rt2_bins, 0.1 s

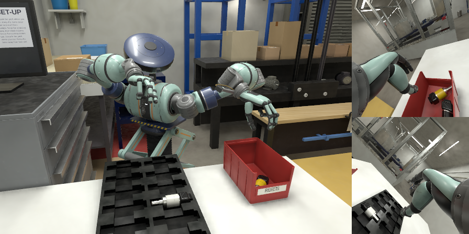R 478 325 311, 45 42 -79, 34 74 58, 90, tips 14 1 124, 22 105 124, 4 106 125, -9 32 71. L 245 644 226, 15 31 -94, -11 -94 -33, 46, tips 15 -16 125, 24 -77 125, 7 -77 126, -10 -41 65. Camera 1062 827 558, -78 -52 -35, -55 83 -1

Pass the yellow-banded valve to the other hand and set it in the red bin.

0 128 128 128 128 128 128 15 128 128 128 128 128 128 128 128 128 128 128 128 127 128 129 128 128 128 134 128 128 128 128 128 128 128 128 128 128 128 128
